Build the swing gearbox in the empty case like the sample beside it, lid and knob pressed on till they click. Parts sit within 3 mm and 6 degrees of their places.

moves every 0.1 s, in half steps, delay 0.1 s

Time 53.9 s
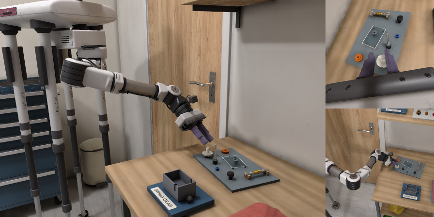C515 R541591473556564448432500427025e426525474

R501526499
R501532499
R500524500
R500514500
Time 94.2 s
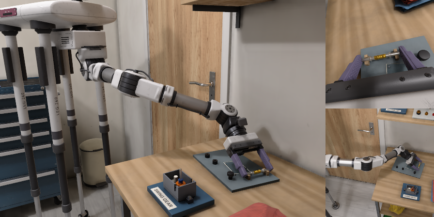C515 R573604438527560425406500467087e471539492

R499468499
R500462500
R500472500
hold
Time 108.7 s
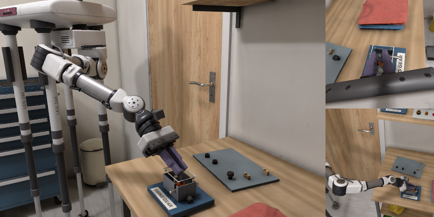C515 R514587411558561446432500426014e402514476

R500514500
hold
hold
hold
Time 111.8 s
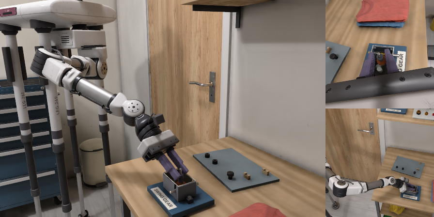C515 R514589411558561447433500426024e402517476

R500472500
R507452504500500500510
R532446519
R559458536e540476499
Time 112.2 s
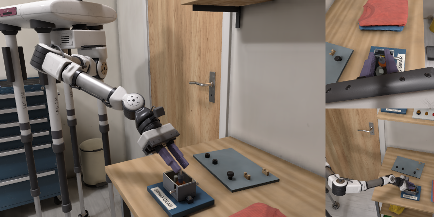C515 R514584411558561447432500426023e402513476

R582478550e554492496
R592492554e562510493
R595500557499498499500e568520492
R594504555e571520495
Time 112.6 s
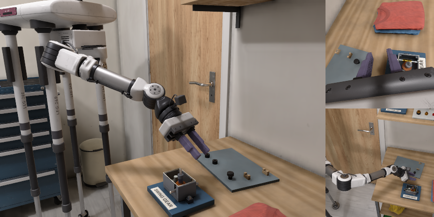C515 R531579421558561447433500426033e412511476

R589514554e571524498
R582530550499500499500e571540498
R563556538e557554498
R543572527e542560499
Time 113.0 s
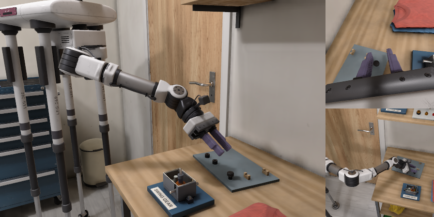C515 R547582431559561447433500426033e426517475

R522570512e525554499
R509552505e514540500
R501528501
hold
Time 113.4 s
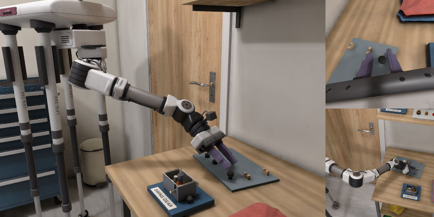C515 R553596435559560446433500426033e432527475

hold
R499500499
hold
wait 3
R501514496
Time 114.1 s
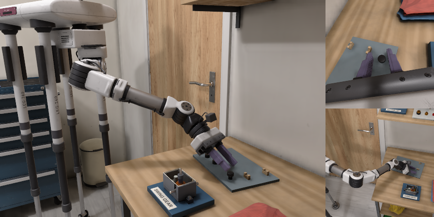C515 R553596435559560446433500426033e432528475

R503526494
R501532496
R501524499
R500514500
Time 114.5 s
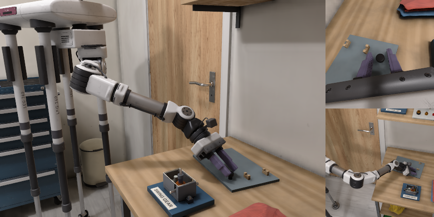C515 R553601434559560447433500426033e433531475

hold
hold
R500500500500500500467
hold
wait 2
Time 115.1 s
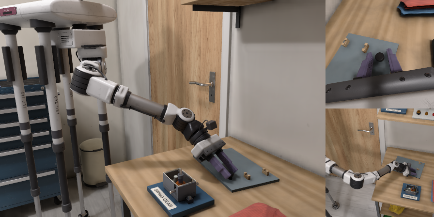C515 R553602434559560447433500426033e433533475

hold
hold
hold
R500492500
R500482500
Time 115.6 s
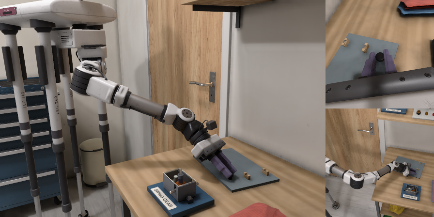C515 R553602434559560447433500426019e433533475

R500468500
R500462500
R500472500e500474500
Re501482501
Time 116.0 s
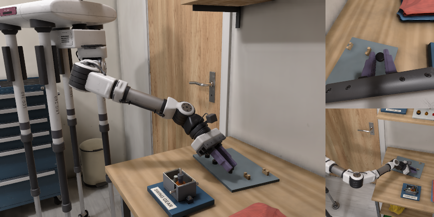C515 R553597434559560446433500426019e432529475

hold
hold
R483486492500502500500
R460476484500506500500
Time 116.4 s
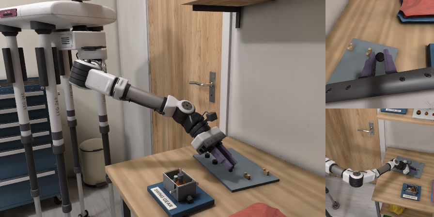C515 R553595434559560447433500426019e433527475

R436464472500508500500
R424456467500510500500e439460498
R415448461500512500500e432450502
R414446463500514500500
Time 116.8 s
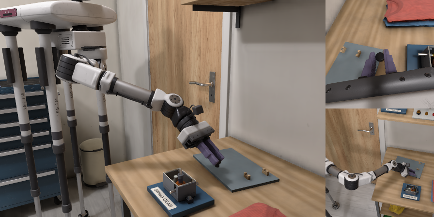C515 R540587428556560443429500430019e423522474

R414450463501514501500
R420456466501512501500
R440474473500510500500
R461494483
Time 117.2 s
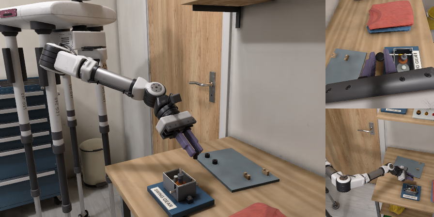C515 R523577420551560438423500437019e410513476

R481508491e490496502
Re500498500
hold
R501500501500502500500
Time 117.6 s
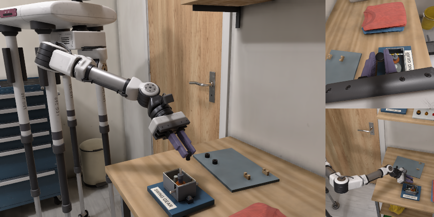C515 R519578419550560437422500438019e406512476

hold
R501500501500500500500
hold
hold
hold
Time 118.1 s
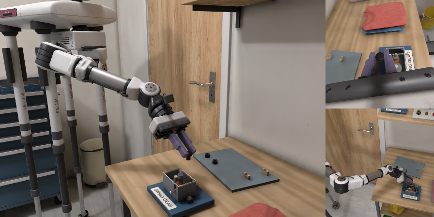C515 R520578419550560437421500438019e406512476

R487500482
R475498465
R468498456
R472500460e489494503
R481504474
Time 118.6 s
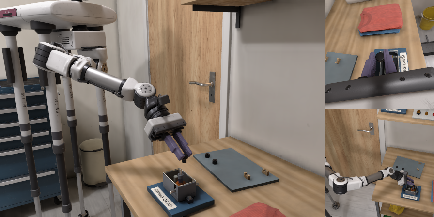C515 R516577414550560437421500438019e404512477

R493506490
R500508500
R501508501
R501510501
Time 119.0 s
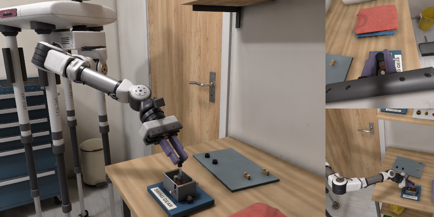C515 R513579410550560437421500438019e403512477

R500512500
R500510500
hold
hold
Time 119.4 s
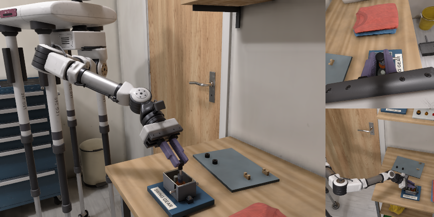C515 R513580410550560437421500438019e403514476

hold
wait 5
R500504500
R500510500
R500514500
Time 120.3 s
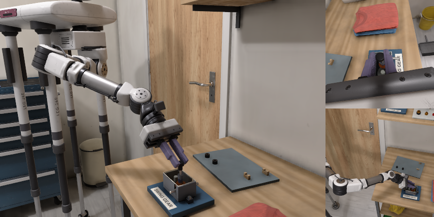C515 R513581410550560437421500438019e403514476

R500514500
R500514500
R500518500
R500520500
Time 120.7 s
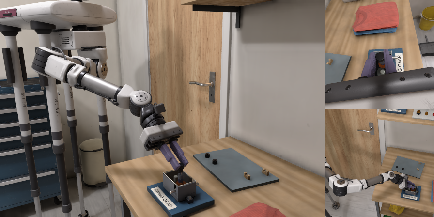C515 R514582410550559437422500438019e403516476

hold
hold
R500510500
R500502500503500503510
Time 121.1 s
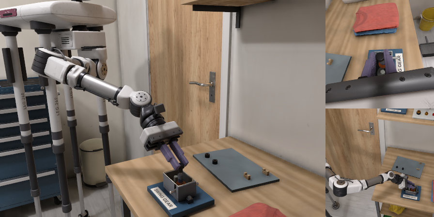C515 R514582410550559436421500438019e403517476

R500500500503500503507
hold
hold
hold
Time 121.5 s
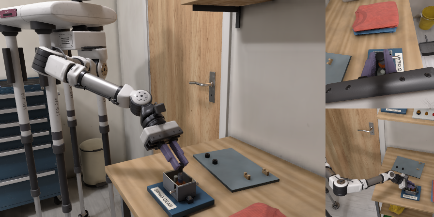C515 R513582410549560437421500438019e403516476

hold
hold
hold
R500498500
R500490500e501490501
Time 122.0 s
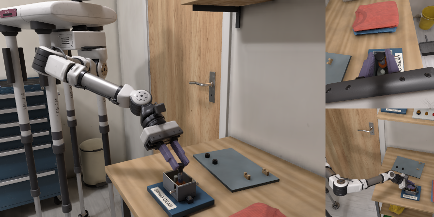C515 R514582410549560437421500438026e403516476

R501480501e502478504
R501476501
R501480501
R500488500
